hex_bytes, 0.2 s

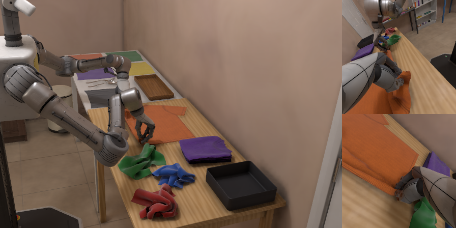R -110 936 1624, -26 96 -10, 90 28 33, 0, tips 19 52 131, 26 62 136, 6 59 135, -11 53 131. L -244 895 1879, -19 98 -9, -40 0 92, 0, tips 18 -46 132, 24 -62 135, 7 -62 135, -11 -58 131. Base. Camera 1747, 2 44 90, 100 -4 0

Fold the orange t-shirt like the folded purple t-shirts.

7FF7FF80B800800800FFF8008008008008008008008008008008008007FE806815800800800FFF800800800800800800800800800800800800800800800
